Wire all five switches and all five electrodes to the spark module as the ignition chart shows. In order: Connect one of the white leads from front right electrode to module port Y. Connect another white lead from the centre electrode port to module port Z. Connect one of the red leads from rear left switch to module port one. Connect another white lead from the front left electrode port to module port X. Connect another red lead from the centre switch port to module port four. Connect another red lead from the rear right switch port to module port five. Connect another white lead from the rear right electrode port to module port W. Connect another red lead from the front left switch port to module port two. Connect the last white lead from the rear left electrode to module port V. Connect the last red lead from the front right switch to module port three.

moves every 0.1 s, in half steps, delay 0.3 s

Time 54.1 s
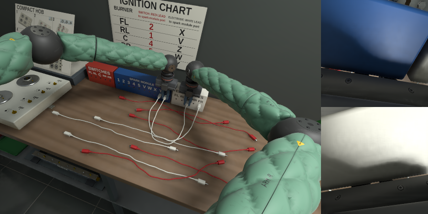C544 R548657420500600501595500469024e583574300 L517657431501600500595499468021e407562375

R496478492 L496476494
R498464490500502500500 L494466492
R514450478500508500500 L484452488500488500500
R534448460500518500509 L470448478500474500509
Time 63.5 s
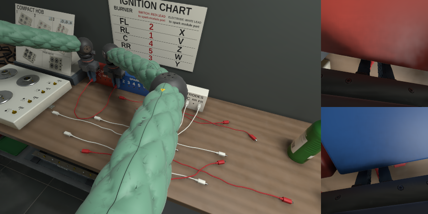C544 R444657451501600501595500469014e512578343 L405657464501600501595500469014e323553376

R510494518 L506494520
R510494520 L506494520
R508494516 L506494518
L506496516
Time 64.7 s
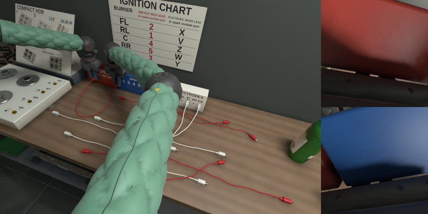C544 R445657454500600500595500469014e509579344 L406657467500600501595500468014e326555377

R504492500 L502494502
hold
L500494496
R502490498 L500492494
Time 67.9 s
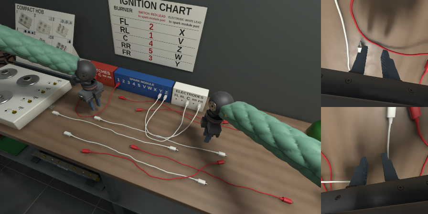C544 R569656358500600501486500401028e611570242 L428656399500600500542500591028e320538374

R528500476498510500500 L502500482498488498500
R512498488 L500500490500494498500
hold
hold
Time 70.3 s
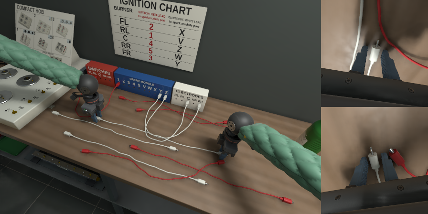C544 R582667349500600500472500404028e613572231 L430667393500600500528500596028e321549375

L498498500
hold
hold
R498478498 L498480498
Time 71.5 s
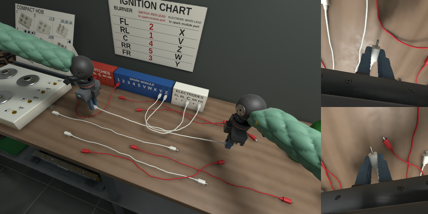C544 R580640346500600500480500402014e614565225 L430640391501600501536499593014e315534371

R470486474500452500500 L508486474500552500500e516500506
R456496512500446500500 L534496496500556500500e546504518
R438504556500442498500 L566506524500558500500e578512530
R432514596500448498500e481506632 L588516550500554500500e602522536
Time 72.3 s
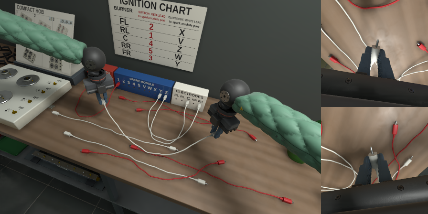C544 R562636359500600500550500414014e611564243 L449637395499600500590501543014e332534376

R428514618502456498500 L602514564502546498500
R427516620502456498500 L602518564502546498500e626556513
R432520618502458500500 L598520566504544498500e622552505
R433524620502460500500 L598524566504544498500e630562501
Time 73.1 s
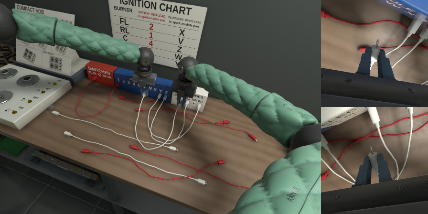C544 R533647412500600501592500462014e585570297 L494648425500600500597500477014e380552381

R498526510 L504526508
R500514500 L498514502500500498500
hold
hold
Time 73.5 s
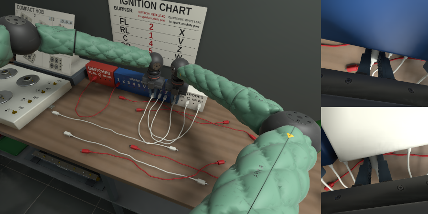C544 R530655420501600501595500469014e579573303 L499656430500600501595500469014e387558380

R498498500
hold
R500498502 L498498502
R502498506 L498496506
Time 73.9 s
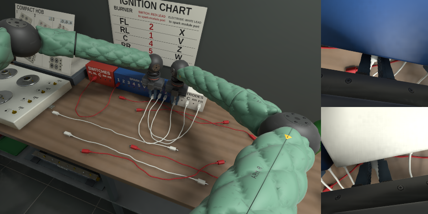C544 R530657420501600501595500468014e579575304 L499657431501600501595500469014e388560380

R502496510 L500496508
R502496512 L502496510
R502496516 L504496516
R506496522 L504496522
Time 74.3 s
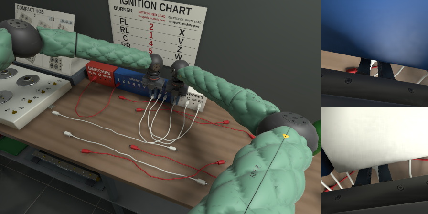C544 R531657421500600501595500468014e578575304 L500657432501600501595500469014e388561380

R508496524 L504496526502500500500
R508496526 L504496526
R508496522 L504496524
R506496518
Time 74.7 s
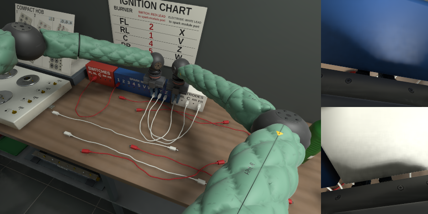C544 R532657425500600500595500468014e575576308 L501657435500600500595500469014e392563379

R502496510 L500498510
R500496500 L498498502
R498496498 L496498500
L496496500
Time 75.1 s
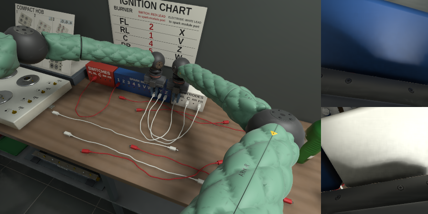C544 R532657425500600500595500469014e574576309 L501657436500600500595500468014e394565378

hold
hold
R500496502502500500510 L498496502502498498510
R500496504502500500505 L498496504502498500505
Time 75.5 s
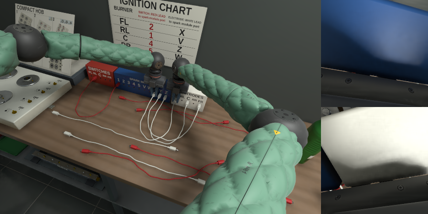C544 R532657425500600500595500469014e575576308 L501657436500600500595500468014e392564379

hold
R500496502
R496492496 L496492496
R496488494 L494488494e522508494
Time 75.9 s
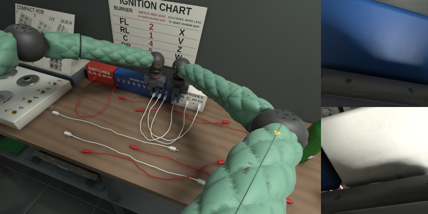C544 R532657426500600501595500469019e575576308 L501657436500600501595500469021e393564379

R496478492 L496478494
R500466492500502500500 L496466494
R512454486500510500500 L492456488500492500500
R528448476500522498509 L488448486500482500509
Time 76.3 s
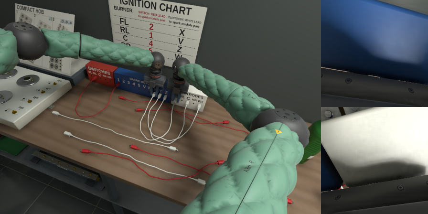C544 R532656426500600501595500469019e576574307 L501655436500600501595500469019e392561379

R554460464500540500500 L484460482500468500500
R580476454500556500500 L480476476500456500500
R592494448500564500500 L480494474500450500500
R596502448500566500500 L478500476500448500500e504500500
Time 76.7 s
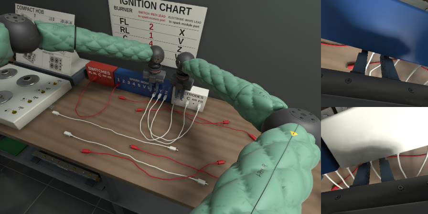C544 R537647422501600501590500457026e579571304 L500647434500600502598500478028e389557380

R592504450498562500500 L478504478498450498500e506496500
R594504448498564500500 L478504476498448498500e500506500
R590504450500564500500 L476506474500450500500e498512500
R594502448500566500500 L476504476500448500500e500508500
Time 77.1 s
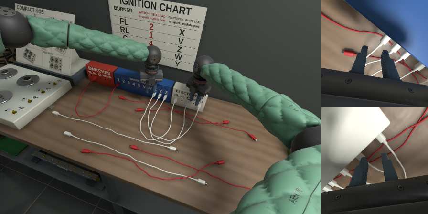C544 R558647411501600501561500420028e590570291 L496646429499600501599500516028e383553380

R594502448500566500500 L478502476500448500500
R592504448500564500500 L478504476500450500500
R594506448500564500500e514508472 L478506476498448500500
R594504450500566500500e512506474 L478504476498448500500
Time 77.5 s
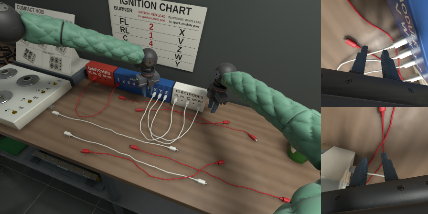C544 R581648399501600500509500400028e600570274 L491648423500600501583500556028e378549381

R592502450500564500500e510508476 L478504476500450500500
R594502448500564500500e510506472 L478504476500448498500
R590502450500564500500 L478504476500450498500e500504500
R586502452500562500500 L478504478500452500500e506504500
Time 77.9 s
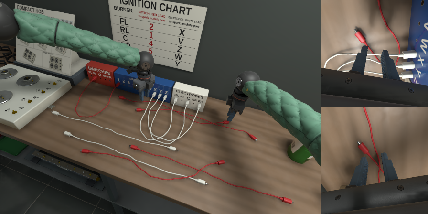C544 R603650388500600500461500408028e605570262 L487650418499600500555500584028e373548381

R574502458500552498500 L484500482500458500500e508506500
R560502466500542498500 L484504482500466500500e508510500
R542500476500530500500 L488502488500476500500
R522498484500516500500 L492500492498486500500
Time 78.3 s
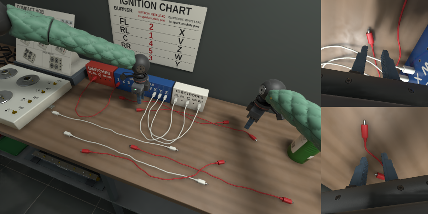C544 R622652378500600500425500434028e608569253 L483651414500600500522500598028e370545381

R508496492500508498500
L496496498500498500500
hold
R498494498
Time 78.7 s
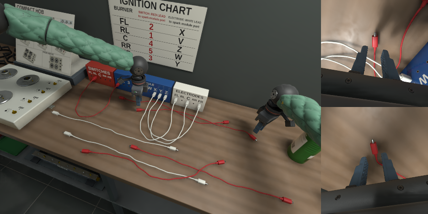C544 R629652375500600500415500447028e609570251 L482652412500600500509500600028e369545381

hold
hold
R496506498e492524526 L496508500
R496518498e490528528 L496520500
R496532498e488528528 L496534500
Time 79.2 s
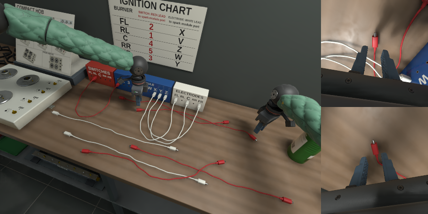C544 R629652375500600500415500447028e609570250 L482652412500600500509500600028e369544381

R496540498e488522534 L498540500
R496550496 L496552496
R498538498 L496542498
R498526498 L496526498
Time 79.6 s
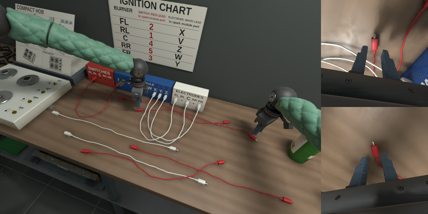C544 R628658375500600500415500447028e609574251 L482658413500600500509500600028e370549382

R496516496 L496518498
L498506498
R498496498
hold
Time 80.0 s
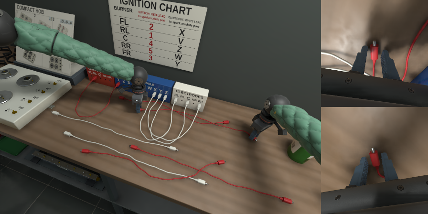C544 R629667375500600500415500447028e608576252 L482667412500600500509500600028e371554382

R498496498500502500472 L498496498500500500472
hold
hold
hold
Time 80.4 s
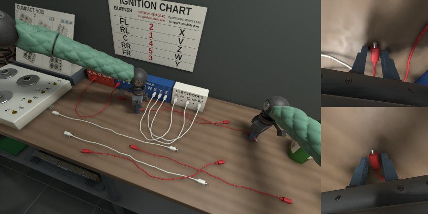C544 R629667375500600500415500447028e608576252 L482667412500600500509500600028e371555382

hold
hold
hold
hold
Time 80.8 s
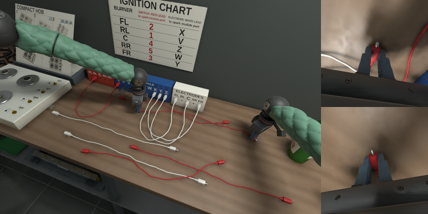C544 R629667375500600500415500448014e608576252 L482667412500600500509500600014e371555382

R490480498500498500500 L490482498
R480462496500496500500 L480462496500502498500e496488500
R460434490500492500500 L462436494500506498500
R438416482500486500500 L438418488500512500500
R408416476500480500500 L408418484500516500500e422458494
R384432474500476500500 L386432480500518500500e406464490
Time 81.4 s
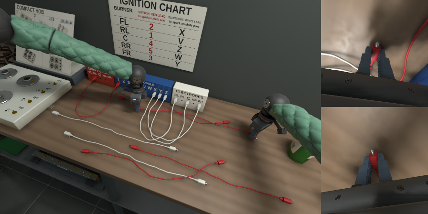C544 R625660374500600500416500445014e609573250 L478660412500600500511500599014e366549382

R372448471498474500500 L374448479500522502500e398476486
R370460471498472502500 L372462479498524502500e398486482
R366470469498470502500 L368472477498522502500e394492476
R364474469500470502500 L368474477500522502500e388490468
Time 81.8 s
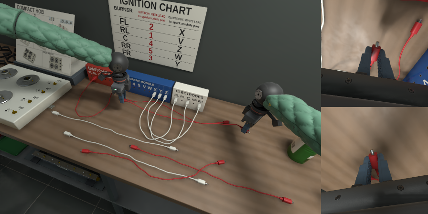C544 R602645368501600500427501432014e611568242 L455645408500600501525499597014e341538379

R362476467500470500500 L366474475500524500500e388496462
R362476465498470500500 L364476475498524500500e388500456
R364478467498470502500 L366480475498524502500e394504452
R358480471498468502500 L366480479500524502500e396506446
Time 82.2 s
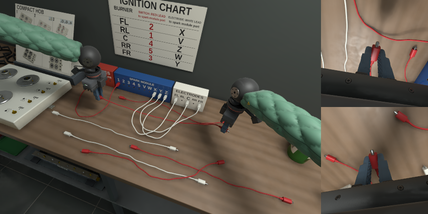C544 R576640363501600500442501419014e612567241 L430640404500600501540499592014e321535373

R362482485498466500500 L382482488500526502500e408512448
R360486501500460500500e474500592 L394484500500532502500e422514452
R366492527500454502500e462502612 L418494518500536500500e452512468
R372498551500448502500e449508628 L444498538500540500500
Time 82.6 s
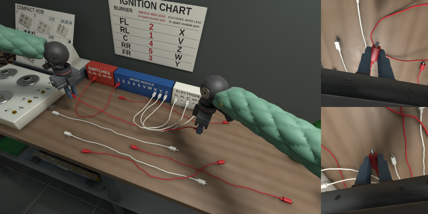C544 R543635356501600500466500406014e610567250 L399635399500600501558499581014e288535356

R392506576498446500500e437512636 L484504554500542502500
R406512596500444500500e429514634 L512510566500544502500
R416516608502444500500e423514628 L532512574502544500500
R424516610502446500500e417510622 L542514576502544500500
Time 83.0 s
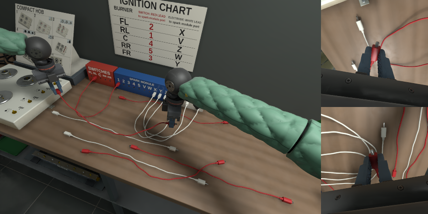C544 R516635367501600499503499400014e600567274 L387635406500600500579500561014e281536352

R426514612502444500500 L544514576502544500500
R428510610502446500500 L544510574502544500500
R426512612502444500500 L544510576502544500500e582522550
R428514610502446500500 L542514574502542500500e586522548
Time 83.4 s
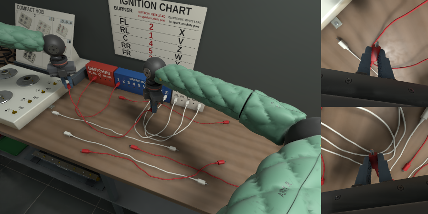C544 R500639389501600499539499408014e588568294 L393639422500600500594500535014e290537358

R428516614502444500500 L546516576502544500500e588532546
R434520612502446500500 L544520576502544500500e586542542
R438522608504450502500 L542524574502540500500e590542540
R444528596504456502500 L538528566502536500500
